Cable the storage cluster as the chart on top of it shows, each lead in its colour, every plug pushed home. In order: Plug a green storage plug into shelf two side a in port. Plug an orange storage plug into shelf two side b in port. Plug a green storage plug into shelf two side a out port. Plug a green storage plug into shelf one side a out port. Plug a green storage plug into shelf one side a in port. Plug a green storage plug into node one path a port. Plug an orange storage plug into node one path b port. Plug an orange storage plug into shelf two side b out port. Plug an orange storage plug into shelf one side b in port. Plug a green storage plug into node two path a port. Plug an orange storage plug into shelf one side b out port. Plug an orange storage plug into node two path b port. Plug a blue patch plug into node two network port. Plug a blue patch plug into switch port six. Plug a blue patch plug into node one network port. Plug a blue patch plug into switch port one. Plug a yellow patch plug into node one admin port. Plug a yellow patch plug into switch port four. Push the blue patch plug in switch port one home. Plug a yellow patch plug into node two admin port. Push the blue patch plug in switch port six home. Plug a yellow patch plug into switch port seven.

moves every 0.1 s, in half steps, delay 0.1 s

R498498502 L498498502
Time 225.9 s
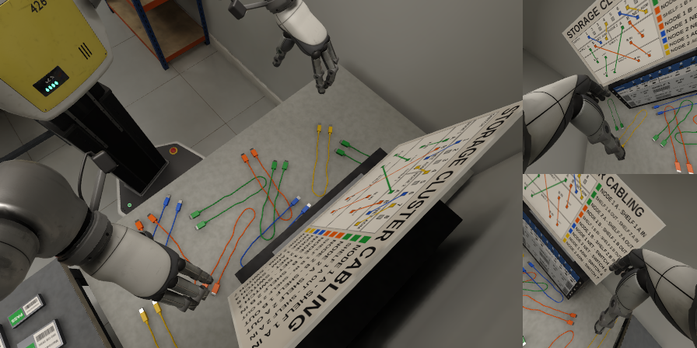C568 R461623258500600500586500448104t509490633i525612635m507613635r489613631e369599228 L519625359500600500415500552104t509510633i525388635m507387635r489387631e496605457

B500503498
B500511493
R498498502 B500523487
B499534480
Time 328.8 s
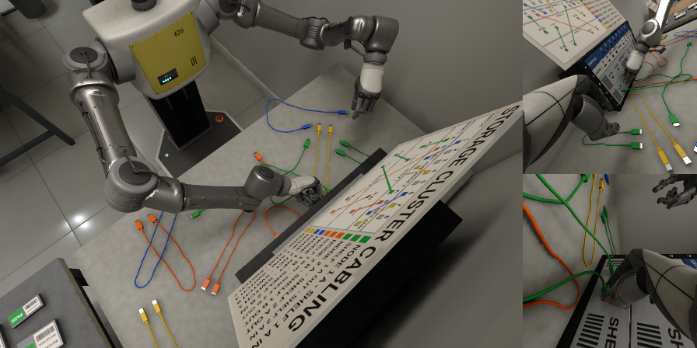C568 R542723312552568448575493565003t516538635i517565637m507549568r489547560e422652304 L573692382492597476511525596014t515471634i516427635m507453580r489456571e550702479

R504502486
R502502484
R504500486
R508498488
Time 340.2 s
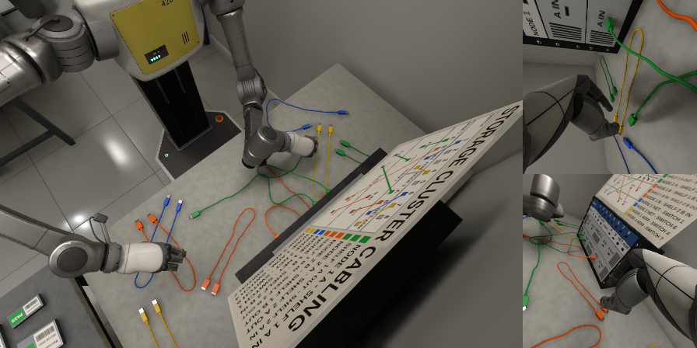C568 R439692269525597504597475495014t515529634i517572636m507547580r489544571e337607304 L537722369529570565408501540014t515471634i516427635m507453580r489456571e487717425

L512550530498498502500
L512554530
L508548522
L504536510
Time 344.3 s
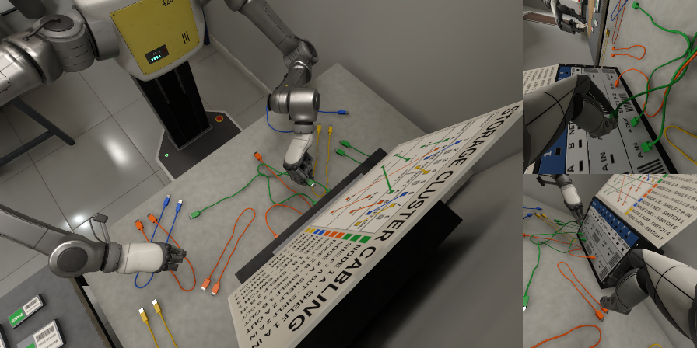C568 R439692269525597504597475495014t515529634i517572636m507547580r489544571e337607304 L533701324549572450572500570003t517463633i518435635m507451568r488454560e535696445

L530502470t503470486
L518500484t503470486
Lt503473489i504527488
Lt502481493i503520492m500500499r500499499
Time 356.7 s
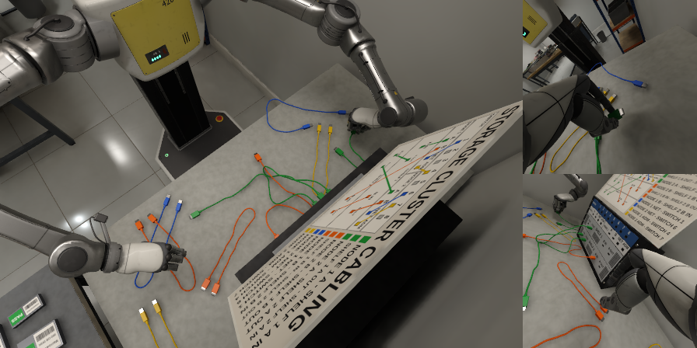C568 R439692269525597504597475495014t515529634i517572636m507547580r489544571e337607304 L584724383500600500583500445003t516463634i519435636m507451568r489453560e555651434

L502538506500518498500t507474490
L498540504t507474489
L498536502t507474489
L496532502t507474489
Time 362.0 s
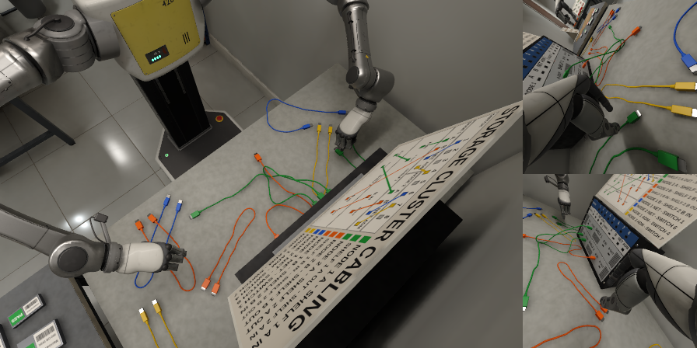C568 R440692269525597504597475495014t515529634i517572636m507547580r489544571e337608304 L572722367519595477575500566014t515471634i516428636m507453580r489457571e560647472

L494560506500506498500
L494552506e494530486
L496536502e496518486
L498516502
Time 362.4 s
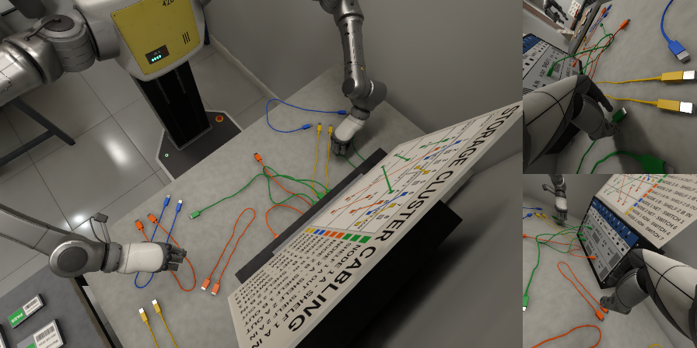C568 R440692269525597504597475495014t515529634i517572636m507547580r489544571e337608304 L571734367519595477578500563014t515471634i516428636m507453580r489457571e559653470

L500504502
hold
hold
Lt501497500i500503500
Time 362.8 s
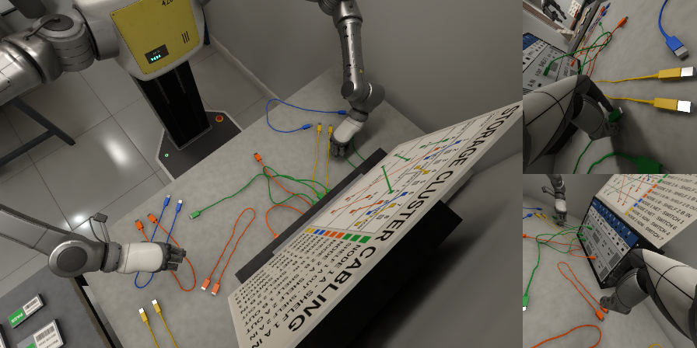C568 R439692269525597504597475495014t515529634i517572636m507547580r489544571e337608304 L571736367519595477578500563014t515471634i516428635m507453580r489457571e559654470

Lt501495500i500505500
hold
Lt501496500i501506500
L502504504t501496500i501507500
Lt501496500
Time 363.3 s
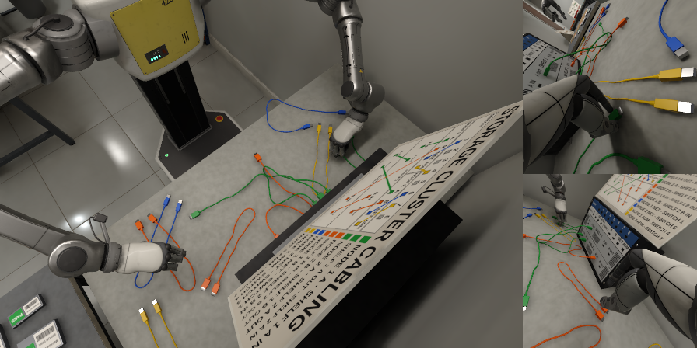C568 R439692269525597504597475495014t515529634i517572636m507547580r489544571e337608304 L571736367519595476578500563008t516466634i516430636m507453580r489457571e559654470

Lt501496500i501509499
Lt500498500i501510499
Lt500497499i501510498
Lt501486495i503519493m500500497r500500498
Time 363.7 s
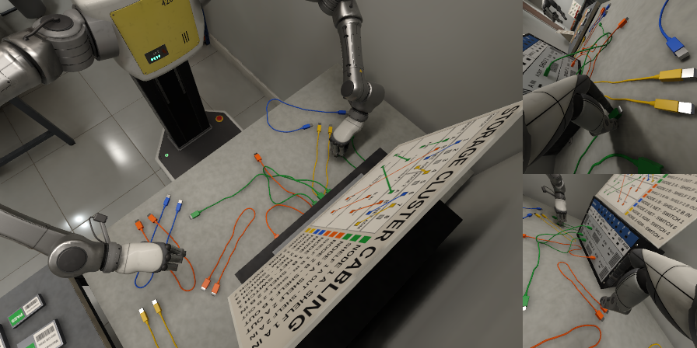C568 R439692269525597504597475495014t515529634i517572636m507547580r489544571e337608304 L571736367519595476578500563005t516463635i516432637m507453580r489457571e559654470

Lt502476491i505528488r500500497
Lt503474489i506531486m500500496r500500497
L502498506t502475490m500500497r500500497
L500488508t503475490m500500497r500500497
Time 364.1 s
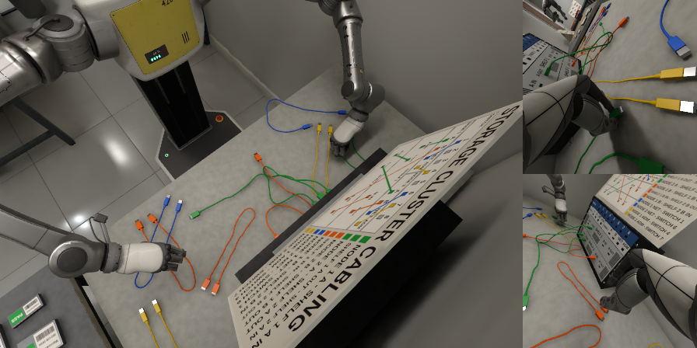C568 R439692269525597504597475495014t515529634i517572636m507547580r489544571e337608304 L571735367519595476578500563002t517462634i520434637m507453577r489457569e559654470

L500474504t503475489m500500497r500500497
L500468502t502481493i504522492m500500497r500500497
L498476500t501489496i502515495m500500497r500499497
L498488500t501488496m500500497r500499497
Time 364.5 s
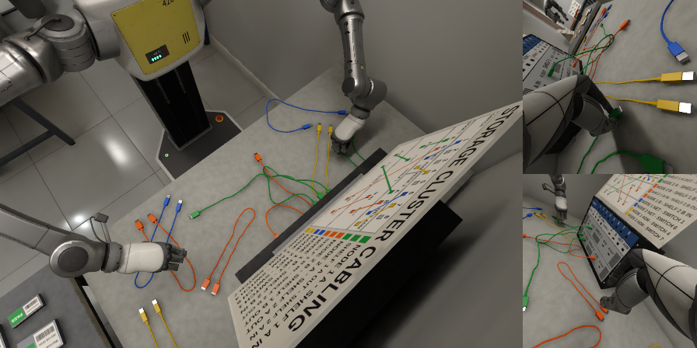C568 R440692269525597504597475495014t515529634i517572636m507547580r489544571e337607304 L571731368519595477577500563002t516462634i517434636m507453573r490456564e560651471

Lt502488496m500500497r500499497
Lt501487496m500500497
hold
Lt501487496m500499498r499498499
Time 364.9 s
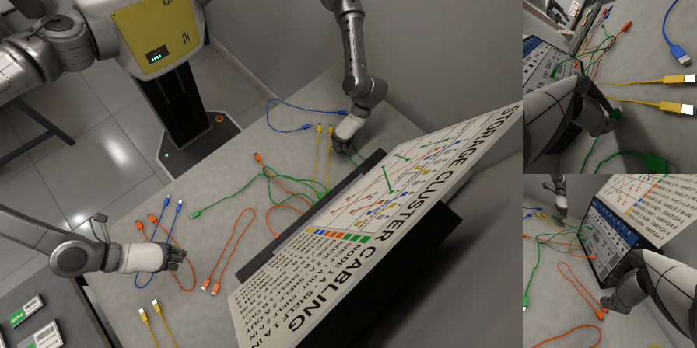C568 R440692269525597504597475495014t515529634i517572636m507547580r489544571e337607304 L571730367519595477578500563003t516463634i517434636m507453570r489455561e560651471

hold
L500498500
hold
hold
hold
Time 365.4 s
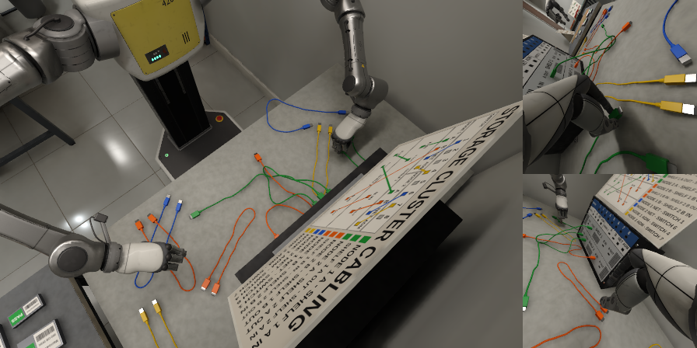C568 R440692269525597504597475495014t515529634i517572636m507547580r489544571e337607304 L571730367519595477578500563004t516463634i517434636m507452568r489453560e560651471

L498478502
L498460502500502500500
L500460502500512500500
L498474504500526500500
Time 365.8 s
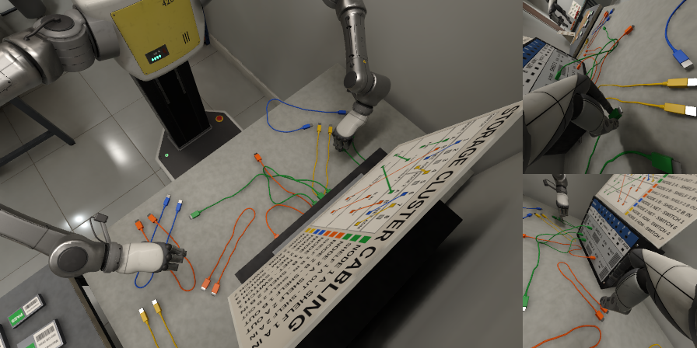C568 R439692269525597504597475495014t515529634i517572636m507547580r489544571e337607304 L571724367519595476580499560004t516463634i517434636m507452568r489453560e560648472

L498488504500542502500
L500494504500554502500t502486496e499512446
L498498502500562500500t502483495i503518494
L498498502502568500500t503480493i504521492
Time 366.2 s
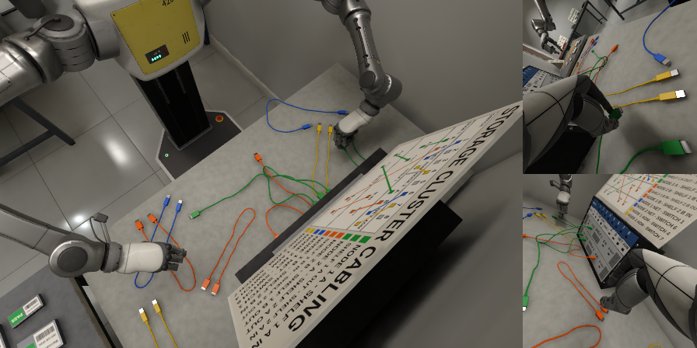C568 R440692269525597504597475495014t515529634i517572636m507547580r489544571e337608304 L571723368508595471596500527004t516463634i517434636m507452568r489453560e560650463

L496500504502570500500t503478492i504523491
L496498502502570500500t503475490i504526489
L498500502502570500500t504473489i505528488e483502404
L498500502502570500500t504473489
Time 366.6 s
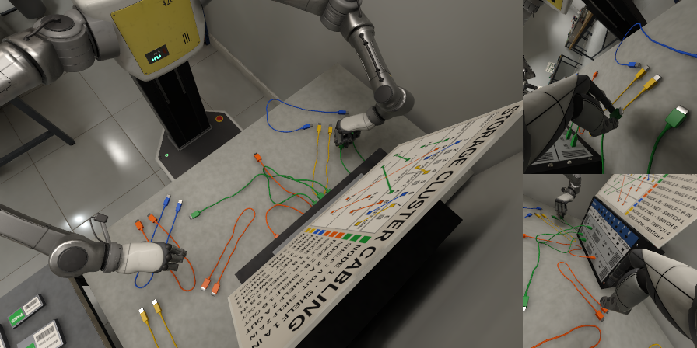C568 R440692269525597504597475495014t515529634i517572636m507547580r489544571e337607304 L570723368494595470598500481002t517462634i527436636m507452568r489453560e558653451

L498498500502566498500t504474489i494528487
L496500502502560498500t505474489i503528488
L498500502502548498500
L498500502502536498500
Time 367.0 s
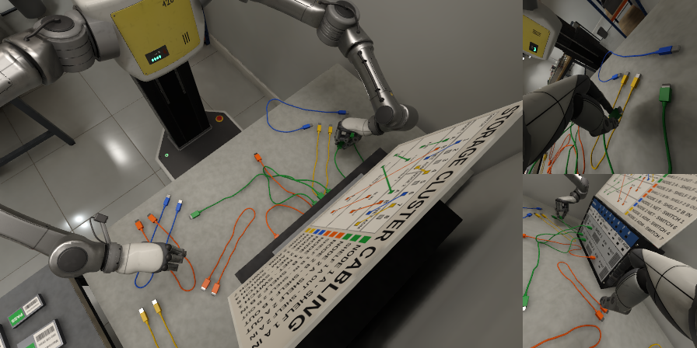C568 R439692269525597504597475495014t515529634i517572636m507547580r489544571e337608304 L569723368481595476579500439003t516462634i517435636m507452568r489453560e555653435

L498500502502524498500
L498502502502514498500t504477491i504525490
L498516502500512498500t503485495i502517494m500499499
L498532504500512500500t504488496i502514496e482512468
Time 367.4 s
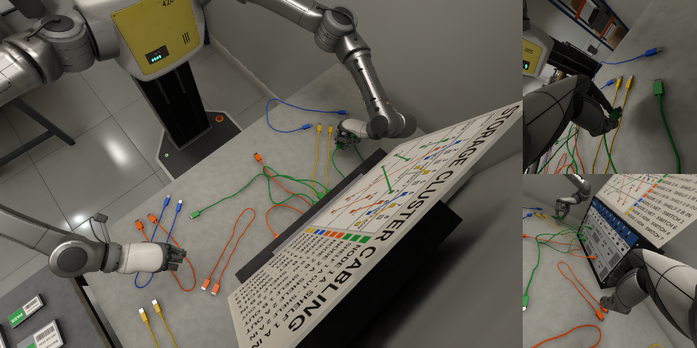C568 R439692269525597504597475495014t515529634i517572636m507547580r489544571e337608304 L569725368478596480567500426003t516462634i517434636m507452568r489453560e552653428

L498540504500508500500t503487496
L500536502t504485495
L498534502t504487496m500500501
L498530504t504487496
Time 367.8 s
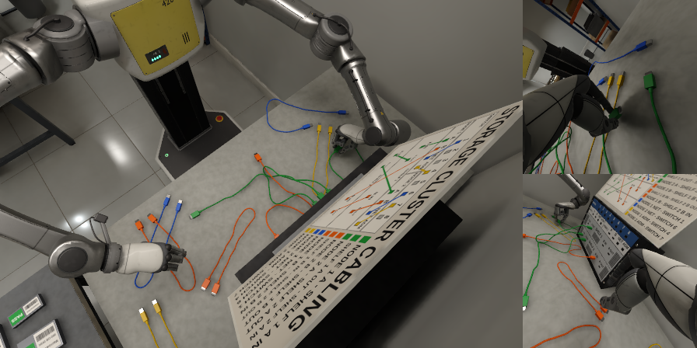C568 R439692269525597504597475495014t515529634i517572636m507547580r489544571e337607304 L569732368477595481564500424004t516462634i517434637m507451567r489453560e549656424

L498518504t504488496
Lt504488496
Lt504488496
Lt504488496
Lt504488496
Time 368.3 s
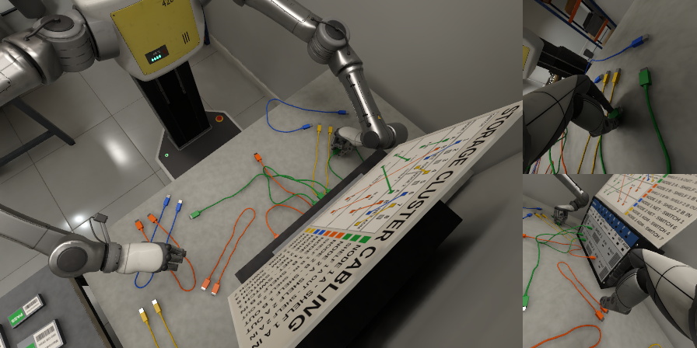C568 R439692269525597504597475495014t515529634i517572636m507547580r489544571e337607304 L569735368477596481565500424004t516462634i517434637m507451568r489453560e548658423

Lt504488496
Lt504488496
L498498504t504488496
Lt504488496
Lt504487496
Lt504487496
Lt504487496
L500492508500496500500t504487496
L502478516500488500500t504487496
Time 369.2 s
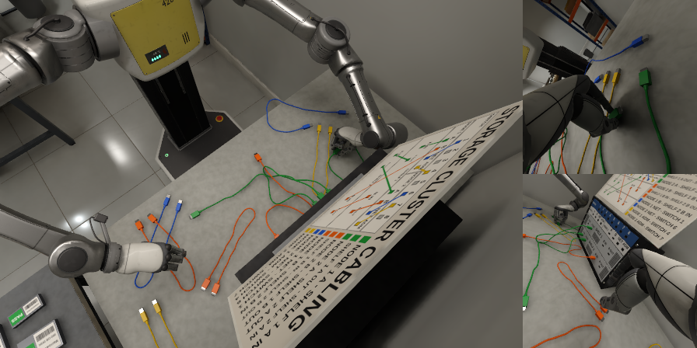C568 R439692269525597504597475495014t515529634i517572636m507547580r489544571e337607304 L569735368477596481565500424004t516463634i517434636m507451568r489453560e548658423

L504474524500478500500t504487496
L506482532500470500500t504486496i502516495
L506492534498466502500t505483495i503519494
L506496534498466502500t505481493i504521492e519496556
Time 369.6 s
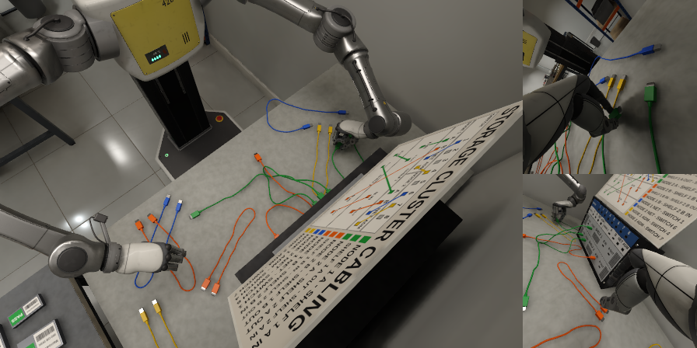C568 R439692269525597504597475495014t515529634i517572636m507547580r489544571e337607304 L571732373482596478577500437004t516463634i517434636m507451568r489453560e553657433

L506498534500466500500t505478492i504524491e517494554
L506498532500466500500t505476491i504526489
L506500532498464502500t506473489i504528488
L508498534498464502500t505476491i504525490
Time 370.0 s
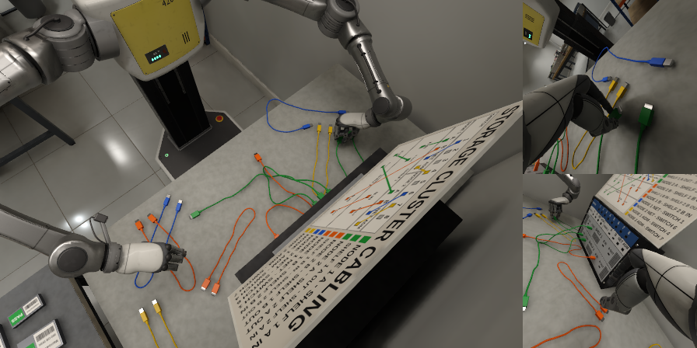C568 R439692269525597504597475495014t515529634i517572636m507547580r489544571e337607304 L573732380489596473593500462003t516462634i517435636m507451568r489453560e558656451

L508500532500468500500t506474490i505526489
L504504528500472500500t506476491i505525490
L502510518498480500500t505484495i503517494m500500499
L502520510t505488496i501514495
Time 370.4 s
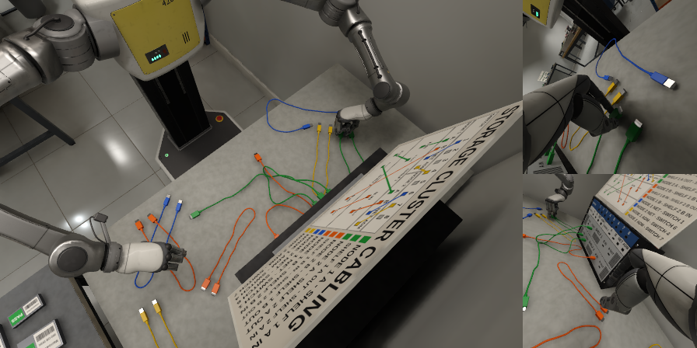C568 R440692269525597504597475495014t515529634i517572636m507547580r489544571e337607304 L574732385495596471598500481003t517462634i522435637m507451568r489453560e559655460

L500520504t505488496i495515494
Lt505488496i499515495m499500500
L498500500500500500500t506487496i502514496
L498498502t506486496i502513496
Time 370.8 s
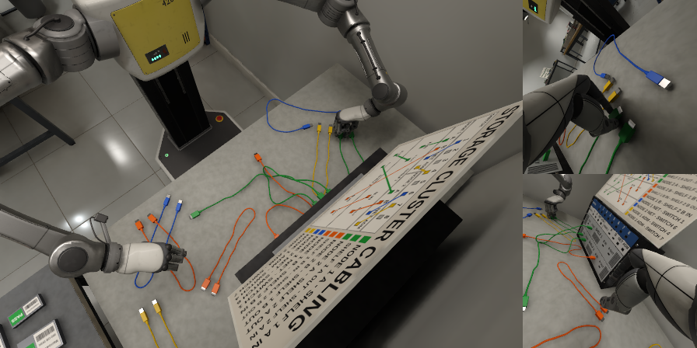C568 R440692269525597504597475495014t515529634i517572636m507547580r489544571e337607304 L575736386495595471598500483004t516463634i517434636m507451567r489453560e558657461

Lt506486496
Lt503493498i501507498
Lt500501500i500501500
Li500499500
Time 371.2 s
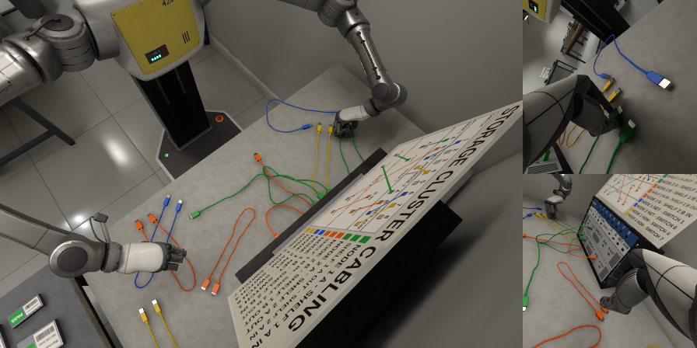C568 R440692269525597504597475495014t515529634i517572636m507547580r489544571e337607304 L575736386495595471599500483005t516463634i517434636m507451567r489453560e558657461

Lt500501500
hold
Lt500501500i500499500
Lt499505499i499495499
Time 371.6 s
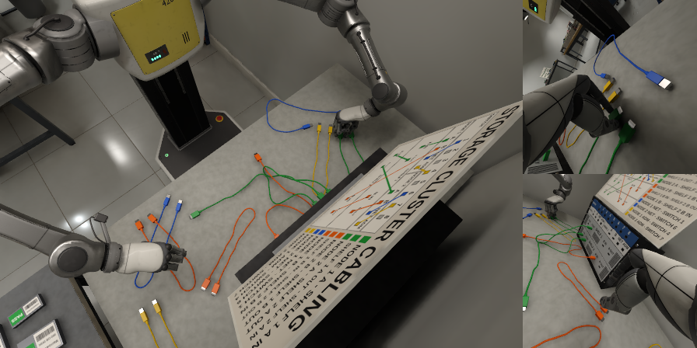C568 R440692269525597504597475495014t515529634i517572636m507547580r489544571e337607304 L575736386495595471599500483007t516465634i517432636m507451567r489453560e558657461

Lt499506500i499494499m500500502r500502505
Lt499504500i499496499m500500506r501503507
Lt500501501i500500499m500502509r501503507
L500488504t500499500i500502500m500501505r500501506
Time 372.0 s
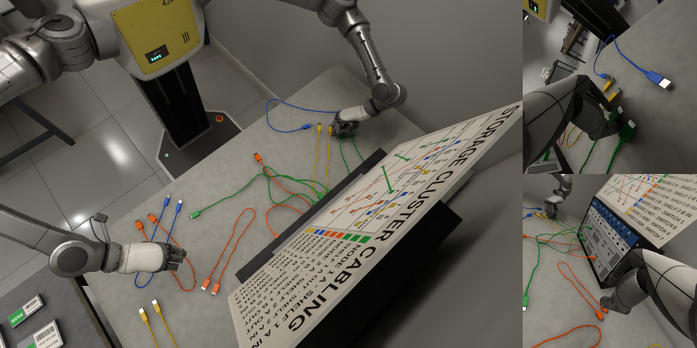C568 R440692269525597504597475495014t515529634i517572636m507547580r489544571e337607304 L575736386495595471599500483015t515470634i516427635m507451571r489456566e558657461

L500472506m500503505r500500504e506482500
L500452512m500501504r500500503
L500436516m500501504
L496420516
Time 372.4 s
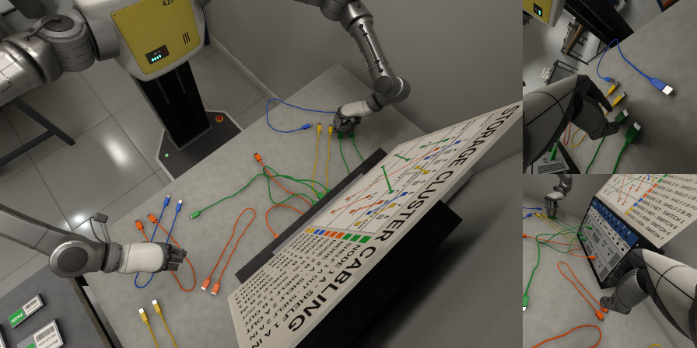C568 R440692269525597504597475495014t515529634i517572636m507547580r489544571e337608304 L575728387495596471599500483012t515469634i516428636m507454577r489457571e559653464

L490404516i500501500m500499502
L482392516e506444532
L480386514e506438524
L480390512m500499501
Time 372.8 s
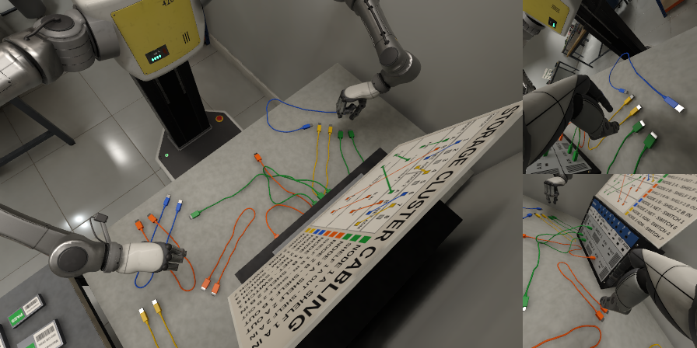C568 R440692269525597504597475495014t515529634i517572636m507547580r489544571e337607304 L572707390496595471599499483012t515469634i516429636m507454579r489457571e561643472

L482402512
L484422510
L490444508
L494468504
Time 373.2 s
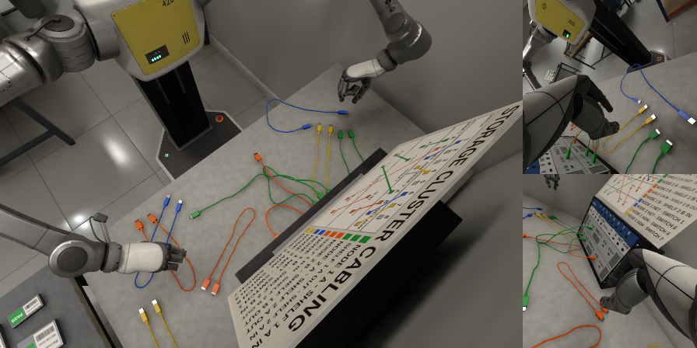C568 R439692269525597504597475495014t515529634i517572636m507547580r489544571e337608304 L569688392496595471599499483012t515469634i516429636m507453580r489457571e561632477

hold
L498498502
hold
hold
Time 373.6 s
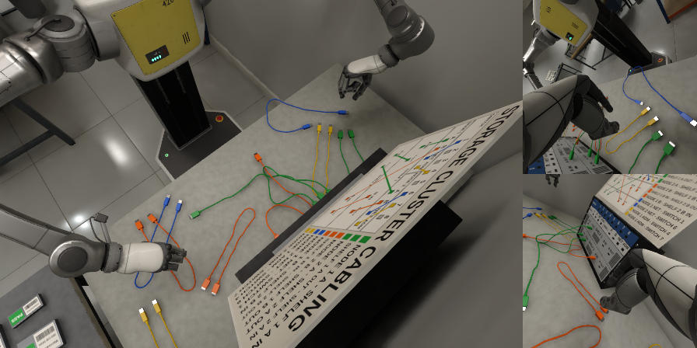C568 R440692269525597504597475495014t515529634i517572636m507547580r489544571e337608304 L569686393495595471599500483012t515469634i516429636m507453580r489457571e561631478

hold
L498500502504498500500
L496502502508494500500
L494504504514492498500
L492506506520488496500
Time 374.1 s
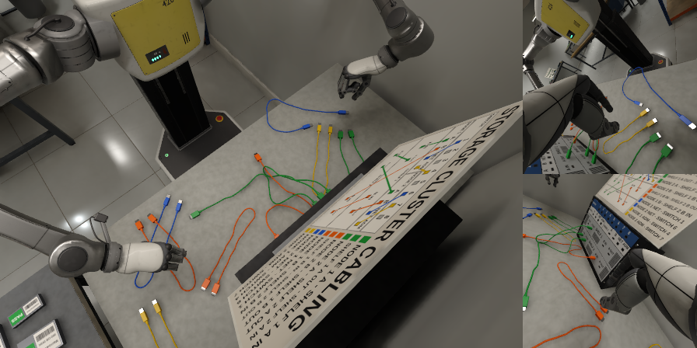C568 R440692269525597504597475495014t515529634i517572636m507547580r489544571e337608304 L568686393496597475599500486012t515469634i516429636m507453580r489457571e561631477

L488508506524484496500
L488510506530482494500
L486510506534478492500e504490470
L486512508538474487500
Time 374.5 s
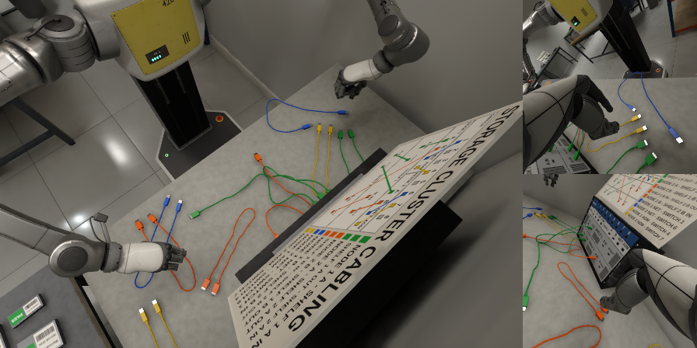C568 R440692269525597504597475495014t515529634i517572636m507547580r489544571e337608304 L566689395502600495600498498012t515469634i516429636m507453580r489457571e561630475

L484510508542470485500
L482508508544466481500
L482506508546462475500
L482504508546460471500
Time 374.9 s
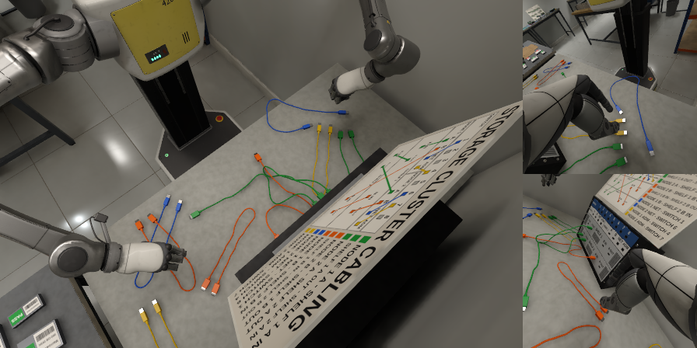C568 R440692269525597504597475495014t515529634i517572636m507547580r489544571e337607304 L563691398513594533595479521012t515469634i516429636m507453580r489457571e562627467

L482502508544456467500e499480460
L482500506543454461500
L482496504541450457500
L480496502537448451500e495480460
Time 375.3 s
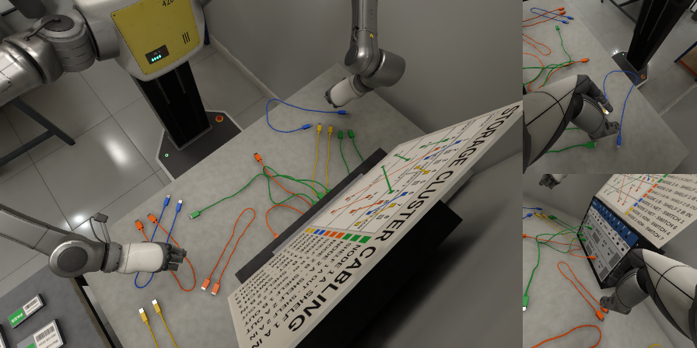C568 R439692269525597504597475495014t515529634i517572636m507547580r489544571e337608304 L560691401519572566574445539012t515469634i516429636m507453580r489457571e562623459

L482498502533448448500e495478458
L482496498527448444500e493476456
L484496496523446440500e491474454
L488498494517448436500e491480458
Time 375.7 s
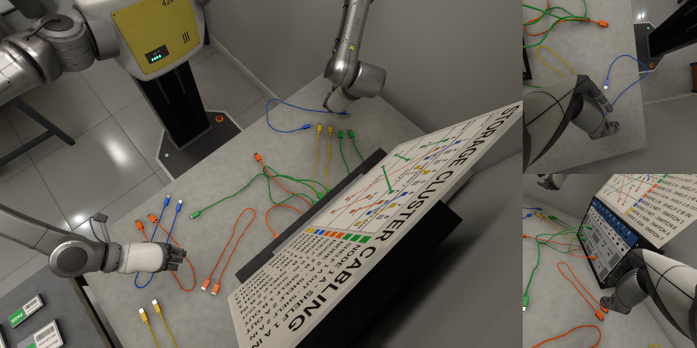C568 R439692269525597504597475495014t515529634i517572636m507547580r489544571e337607304 L557689401515550585533416544012t515469634i516429636m507453580r489457571e561619453

L490498494511450434500e491478462
L492498494505452434500e489476462
L498498494499454434500e487472462
L500498492493456436500e485470462
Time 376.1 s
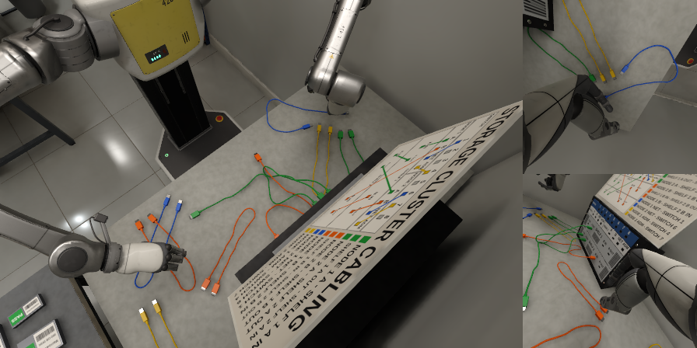C568 R439692269525597504597475495014t515529634i517572636m507547580r489544571e337607304 L554689399501539592466413537012t515469634i516429636m507453580r489457571e558612443

L504496490489460436500e485474464
L506496492487464438500e486476466
L510494492483468442500e486476470
L512492492481472446500e488478476
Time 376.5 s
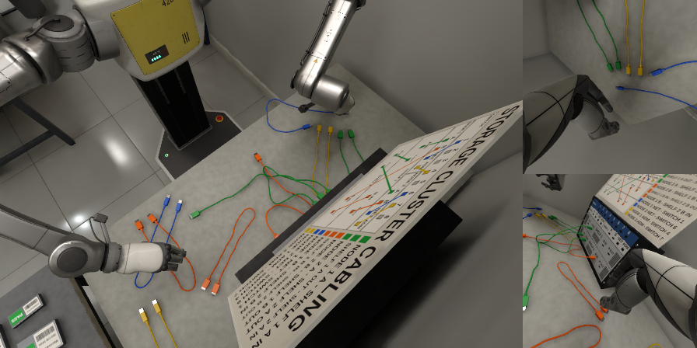C568 R439692269525597504597475495014t515529634i517572636m507547580r489544571e337607304 L555688397496547588427438529012t515469634i516429636m507453580r489457571e556607439

L512492492479476450500e488480478
L512492494479478454500e488482478
L512492494479482458500e488484478
L510492494481486464500e490486482
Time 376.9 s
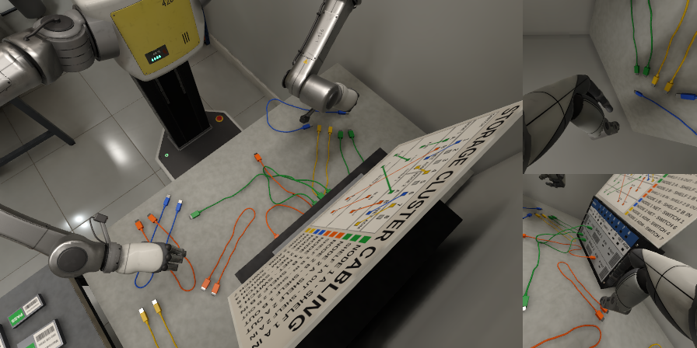C568 R439692269525597504597475495014t515529634i517572636m507547580r489544571e337607304 L558687395500561579406473521012t515469634i516429636m507453580r489457571e553602435

L510490496484488470500e490488484
L510492498486490476500e492490486
L506492498490494482500e494494488
L504494500494496488500e496498490
